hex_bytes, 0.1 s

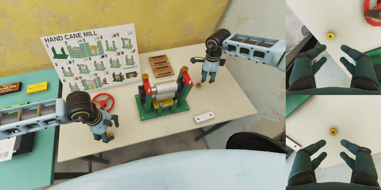R 333 560 429, 20 98 -4, 25 -1 97, 34, tips 19 -25 131, 19 25 131, -19 26 131, -19 -26 131. L -135 561 152, 20 98 -4, 28 -2 96, 34, tips 18 25 131, 19 -25 131, -19 -26 131, -19 26 131. Base. Camera 649, 0 87 50, 100 0 0

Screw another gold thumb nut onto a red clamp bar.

8077FF843800800800B0B80080080080080080080080080080080080081480384B80B7E57D7B1B800800800800800800800800800800800800800800800
